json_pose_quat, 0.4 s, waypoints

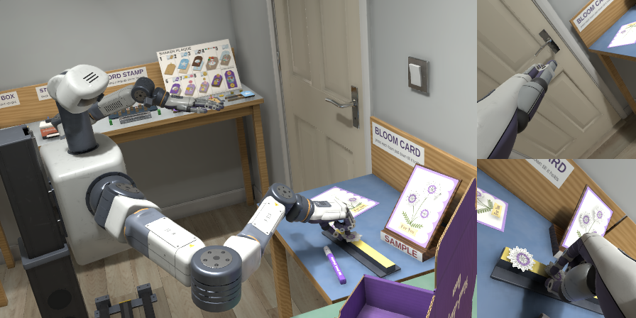R 580 -372 38, 37 -8 -93, 91 -20 37, 0, tips 16 35 125, 16 58 126, 6 44 74, -10 40 66, -22 39 60. L 477 302 194, 31 -14 -94, -85 40 -34, 29, tips 55 -104 74, 27 -143 97, 4 -153 102, -17 -145 97, -40 -123 85. Base. Camera -103 -1329 757, 37 85 -38, 88 -45 -13
{"right": {"position": [0.580, -0.372, 0.038], "rotation": [0.148, 0.764, 0.616, 0.120], "gripper": 0.000, "thumb": [0.016, 0.035, 0.125], "index": [0.016, 0.058, 0.126], "middle": [0.006, 0.044, 0.074], "ring": [-0.010, 0.040, 0.066], "little": [-0.022, 0.039, 0.060]}, "left": {"position": [0.477, 0.302, 0.194], "rotation": [0.093, -0.527, 0.832, -0.146], "gripper": 0.029, "thumb": [0.055, -0.104, 0.074], "index": [0.027, -0.143, 0.097], "middle": [0.004, -0.153, 0.102], "ring": [-0.017, -0.145, 0.097], "little": [-0.040, -0.123, 0.085]}, "base": [0.000, 0.000, 0.000]}

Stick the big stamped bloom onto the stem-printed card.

{"right": {"position": [0.584, -0.374, 0.041], "thumb": [0.015, 0.042, 0.123], "index": [0.017, 0.051, 0.124], "ring": [-0.010, 0.041, 0.065], "little": [-0.021, 0.039, 0.060]}, "left": {"position": [0.477, 0.301, 0.194], "thumb": [0.055, -0.105, 0.074], "middle": [0.004, -0.154, 0.102], "ring": [-0.018, -0.144, 0.097]}}
